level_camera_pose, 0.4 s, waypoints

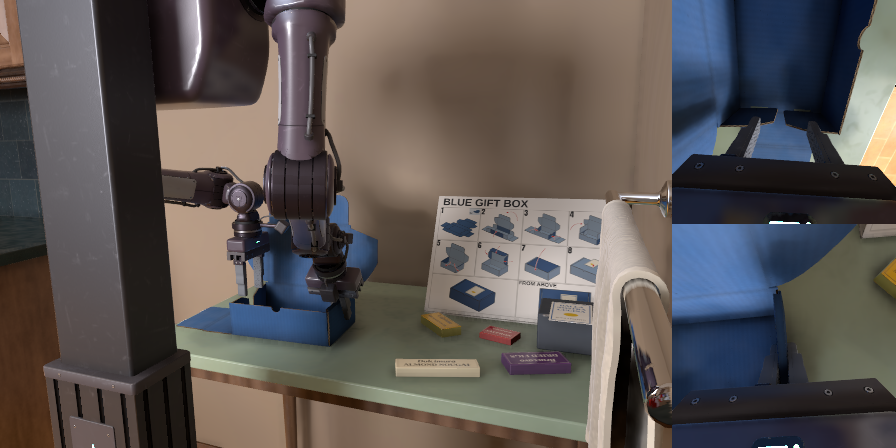R 4 401 1159, 17 88 44, 93 1 -38, 9. L -207 354 1223, 0 100 0, -39 0 -92, 60. Base. Camera 1226, -1 17 99, 100 3 0
R501600540517588544593501462009 L448588556500600500461500408060 B500500500

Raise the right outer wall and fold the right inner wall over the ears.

R501607540518588543593500462006 L442582558501600498502498400062
